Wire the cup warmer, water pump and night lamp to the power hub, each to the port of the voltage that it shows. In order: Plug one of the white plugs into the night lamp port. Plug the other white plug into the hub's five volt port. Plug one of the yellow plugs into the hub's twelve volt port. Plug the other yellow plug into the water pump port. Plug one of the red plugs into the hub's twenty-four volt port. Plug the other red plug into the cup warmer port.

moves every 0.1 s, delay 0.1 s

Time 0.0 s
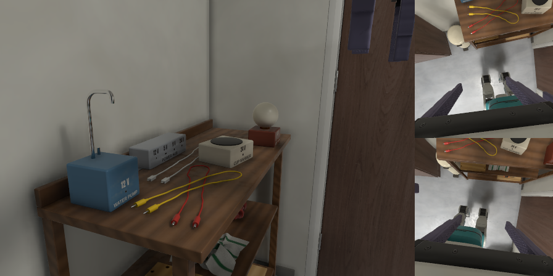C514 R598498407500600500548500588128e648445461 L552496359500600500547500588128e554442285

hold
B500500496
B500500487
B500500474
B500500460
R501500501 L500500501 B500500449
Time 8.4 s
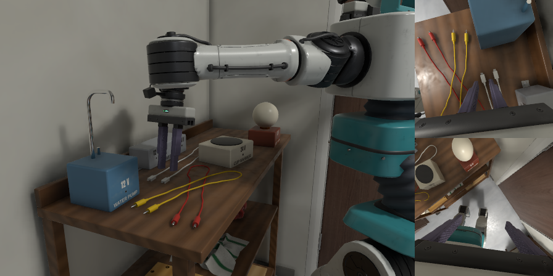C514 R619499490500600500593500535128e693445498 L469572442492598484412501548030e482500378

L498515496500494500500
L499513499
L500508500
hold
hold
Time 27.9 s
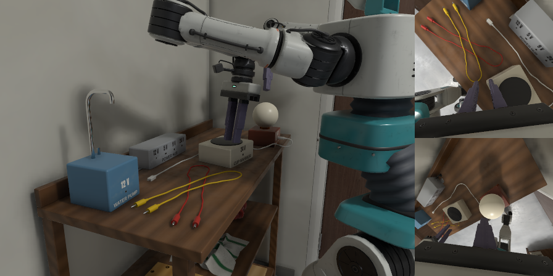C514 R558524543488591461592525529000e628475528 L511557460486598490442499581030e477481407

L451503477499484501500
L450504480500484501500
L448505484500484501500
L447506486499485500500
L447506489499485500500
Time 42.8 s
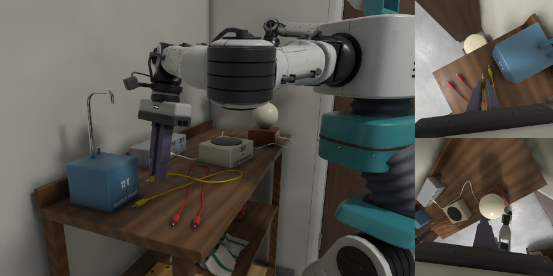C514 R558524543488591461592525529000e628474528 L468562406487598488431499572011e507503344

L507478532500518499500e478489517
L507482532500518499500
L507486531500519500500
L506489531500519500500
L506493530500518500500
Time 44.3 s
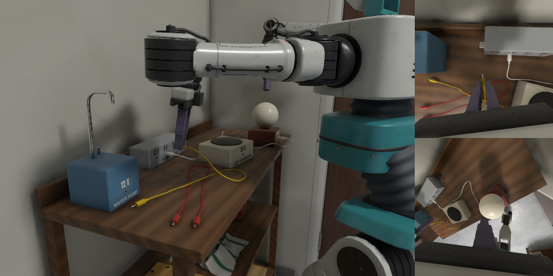C514 R558524543488591462592525529000e628475528 L477562456484599504531501595011e480498378

L490528519501512500500
L486520515501507500500
L483514511
L483510509
L489505505
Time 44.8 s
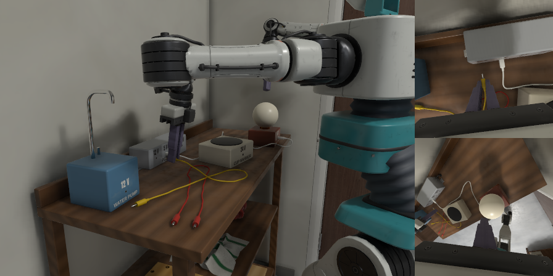C514 R558524543488591462592525529000e628475528 L469573464485599507542500591011e478500384

hold
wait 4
L500500500
hold
hold
L495500505500500501500e498498505
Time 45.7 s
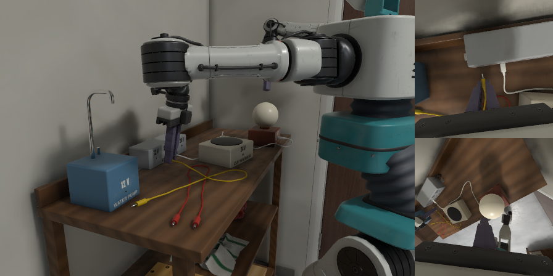C514 R558524543488591461592525529000e628475528 L468573464485599507542500591011e478500385

L490501509501500502500e497498508
L490501508e498499507
L492500505e499500504
L494499503e499499504
L494500503
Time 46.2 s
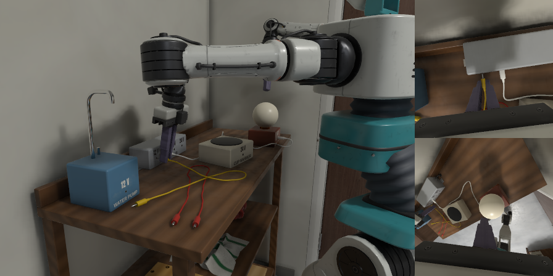C514 R558524543488591462592525529000e628474528 L464573468483598508542500591011e477499388

L493500503
L492500504
L493500503
hold
hold
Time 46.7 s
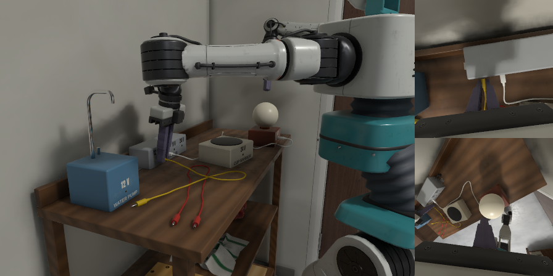C514 R558524543488591462592525529000e628474528 L462573469484598508542500591011e477499389

L493500503
L490500504
L487500506
L485500506
L489500505
hold
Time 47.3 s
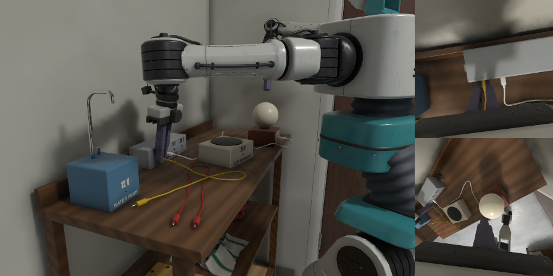C514 R558524543487591462592525529000e628474528 L461573469486599506543500591011e476500391

hold
L494501503
L498501501502499503519
L499501500
hold
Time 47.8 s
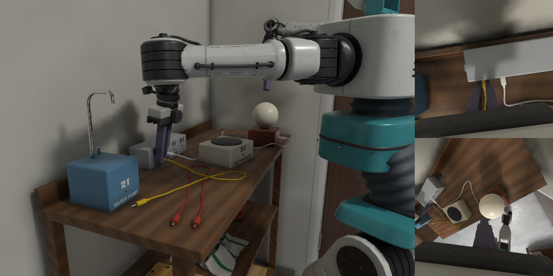C514 R558524543488591462592525529000e628474528 L461573469484598507542500591011e477500390

hold
hold
hold
L501498500
L503490499
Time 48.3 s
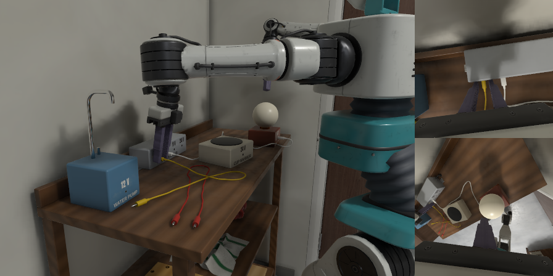C514 R558524543488591461592525529000e628474528 L460573469483598508542500591030e477500390

L505480499
L509476502500500501500
L513478507500499501500
L518485519500497502500
L523493529501495502500
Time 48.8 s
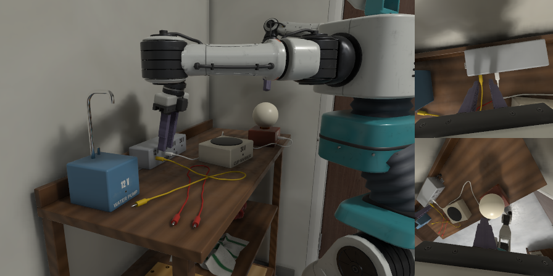C514 R558524543488591462592525529000e628474528 L466563473481598508540500592030e476498393

L525497534501495503500
L523499533501495503500e496497540
L518500527501496502500e498497532
L512500519501497502500e501499522
L506500509e501500511
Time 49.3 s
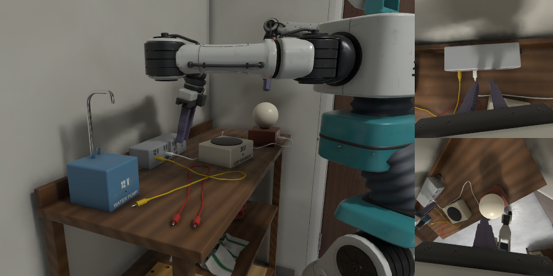C514 R558524543488591462592525529000e628474528 L477562487476597508532500595030e475497408

hold
hold
hold
hold
B500500505
B500500514
